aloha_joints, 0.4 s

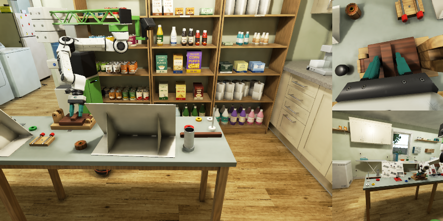R joints 141 96 -121 102 -120 31 50, 317 -532 73, 20 -52 -83, -93 -37 0, 45. Torso joints 417. Base. Camera 1252 -1297 601, -35 83 -43, 92 38 -1
[2.465, 1.680, -2.110, 1.782, -2.103, 0.546, 0.874, 0.48, 0.417, 0.000, 0.000, 0.000]

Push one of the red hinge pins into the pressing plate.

[2.481, 1.707, -2.098, 1.812, -2.085, 0.553, 0.874, 0.49, 0.417, 0.000, 0.000, 0.000]
